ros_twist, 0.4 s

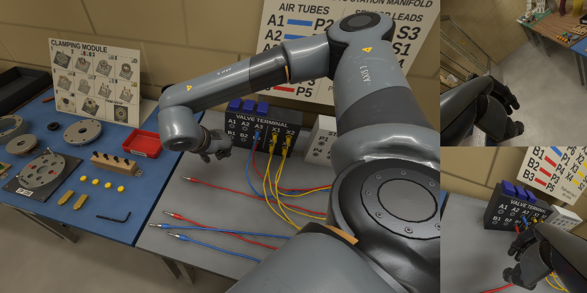R 451 -255 128, 10 0 -99, 3 -100 0, 22, tips 17 27 124, 25 66 124, 6 67 125, -13 40 67. L 246 524 510, 0 1 -100, -68 -73 -1, 22, tips 16 -28 124, 25 -66 124, 6 -66 124, -13 -40 66. Base. Head -35 48. Camera 115 -45 611, 55 -38 -74, -57 -82 0

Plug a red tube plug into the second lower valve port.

right_twist: {linear: {x: 0.028, y: 0.101, z: -0.060}, angular: {x: -0.01, y: 0.01, z: 0.68}}
right_gripper: {position: 0.023}
right_thumb: {thumb_x: 0.000, thumb_y: 0.000, thumb_z: 0.000}
right_index: {index_x: 0.000, index_y: 0.000, index_z: 0.000}
right_middle: {middle_x: 0.000, middle_y: 0.000, middle_z: 0.000}
right_ring: {ring_x: 0.000, ring_y: 0.000, ring_z: 0.000}
left_twist: {linear: {x: 0.000, y: 0.000, z: 0.000}, angular: {x: 0.00, y: 0.00, z: 0.00}}
left_gripper: {position: 0.022}
left_thumb: {thumb_x: 0.000, thumb_y: 0.000, thumb_z: 0.000}
left_index: {index_x: 0.000, index_y: 0.000, index_z: 0.000}
left_middle: {middle_x: 0.000, middle_y: 0.000, middle_z: 0.000}
left_ring: {ring_x: 0.000, ring_y: 0.000, ring_z: 0.000}
cmd_vel: {linear: {x: 0.000, y: 0.000}, angular: {z: 0.000}}
head: {pan: 0.00, tilt: 0.00}
